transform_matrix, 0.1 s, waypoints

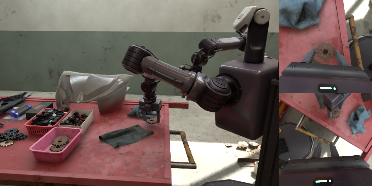R 404 -31 164, 14 26 -96, 98 -16 10, 28. L 508 118 40, 10 -20 -98, -88 -48 0, 68. Camera -409 958 587, 73 -61 -30, -64 -77 0
right matrix: 0.130 0.981 0.142 0.404 0.953 -0.163 0.256 -0.031 0.275 0.102 -0.956 0.164; gripper: 0.028
left matrix: 0.464 -0.880 0.104 0.508 -0.857 -0.476 -0.196 0.118 0.222 0.002 -0.975 0.040; gripper: 0.068

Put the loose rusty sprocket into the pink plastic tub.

left matrix: 0.453 -0.886 0.102 0.511 -0.862 -0.464 -0.202 0.134 0.226 0.004 -0.974 0.064; gripper: 0.045
